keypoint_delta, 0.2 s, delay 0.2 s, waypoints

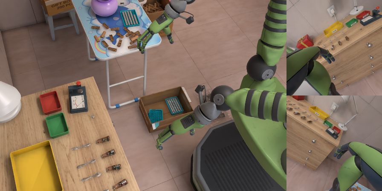R 113 919 869, 0 100 0, -92 0 -39, 118, tips 15 -28 141, 23 110 144, 6 110 144. L 178 953 457, 0 100 0, 92 0 39, 114, tips 17 19 144, 23 -110 144, 6 -110 144. Camera 1042, 5 83 55, 100 -6 0

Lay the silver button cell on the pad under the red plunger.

R500500500500500500500500500 L500499500495501498504500502t500495502
